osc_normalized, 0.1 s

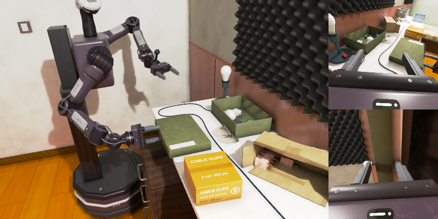R 262 -482 771, 100 -6 0, 0 1 -100, 56. L 438 -198 946, 35 -91 -21, -93 -36 0, 90. Camera 24 -1442 1388, 25 86 -45, 95 -31 -7

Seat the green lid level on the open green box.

[0.000, 0.000, 0.000, 0.000, 0.000, 0.000, 0.01, 0.000, 0.000, 0.000, 0.000, 0.000, 0.000, -0.64]
